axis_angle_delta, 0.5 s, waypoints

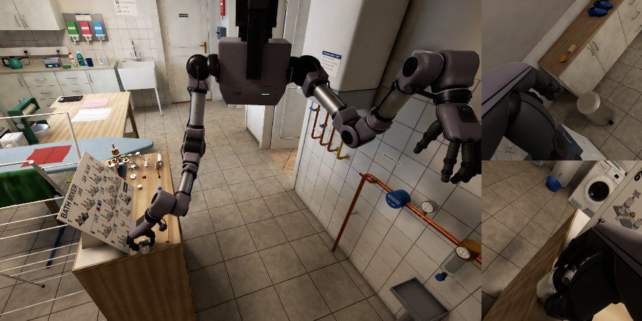R 500 -415 30, 0 0 -100, 34 -94 0, 37, tips 15 21 124, 23 73 125, 5 73 125, -11 40 63, -27 38 57. L 592 425 530, 0 0 -100, -100 0 0, 96, tips 15 12 123, 26 -105 124, 5 -106 125, -16 -106 122, -40 -102 103. Base. Camera 1051 -40 831, -83 0 -57, -2 100 3

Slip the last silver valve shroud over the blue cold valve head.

right position: 0.0 0.0 3.5; gripper: 2.1; thumb: 0.1 1.3 -0.2; index: 0.0 -0.7 -0.1; middle: 0.0 -0.7 -0.2; ring: 0.0 0.0 -0.5; little: 0.0 0.0 -0.4
left position: 0.0 0.0 0.0; thumb: 0.0 0.0 0.0
base: 0.0 0.0 0.0
